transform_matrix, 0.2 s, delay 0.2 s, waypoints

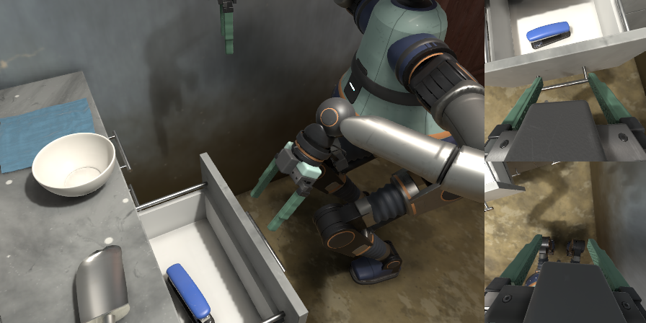R 474 -10 343, 0 0 -100, 0 -100 0, 80. L 443 356 166, 54 14 -83, 21 -98 -3, 80. Camera 558 836 780, -10 -71 -70, -99 14 0
right matrix: 1.000 0.000 0.000 0.474 0.000 -1.000 0.001 -0.010 0.000 -0.001 -1.000 0.343; gripper: 0.080
left matrix: 0.817 0.208 0.538 0.443 0.156 -0.978 0.142 0.356 0.555 -0.032 -0.831 0.166; gripper: 0.080

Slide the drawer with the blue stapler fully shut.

right matrix: 1.000 -0.001 0.000 0.474 -0.001 -1.000 0.000 -0.011 0.000 0.000 -1.000 0.342
left matrix: 0.623 0.303 0.721 0.461 0.188 -0.953 0.237 0.371 0.759 -0.012 -0.651 0.123
